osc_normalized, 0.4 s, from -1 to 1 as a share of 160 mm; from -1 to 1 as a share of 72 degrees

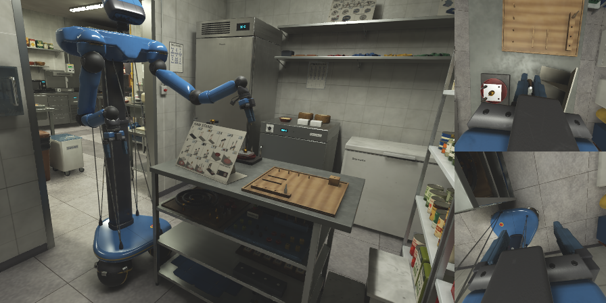R 269 -216 963, 15 0 -99, 8 -100 1, 94. L 782 332 1173, 40 1 -92, 0 -100 -1, 14. Base. Camera 1584 -942 1383, -58 77 -26, 79 61 5

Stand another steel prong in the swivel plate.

[0.000, 0.000, 0.000, 0.000, 0.000, 0.000, -1.00, -0.202, 0.315, -0.449, -0.001, 0.001, 0.013, 0.99, 0.000, 0.000, 0.000]
